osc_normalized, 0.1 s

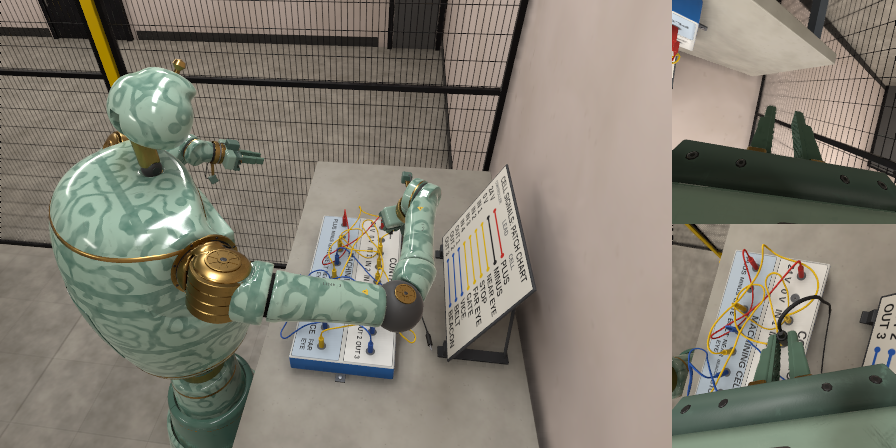R 546 -121 198, 10 52 -85, 96 -28 -6, 11. L 424 387 192, 89 -16 -42, 17 98 0, 22. Base. Camera -83 -785 1024, 42 62 -67, 81 -58 -2

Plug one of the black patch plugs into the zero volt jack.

[0.068, 0.130, -0.047, 0.074, -0.036, 0.024, 0.99, 0.000, 0.000, 0.000, 0.000, 0.000, 0.000, 0.61, 0.000, 0.000, 0.000]
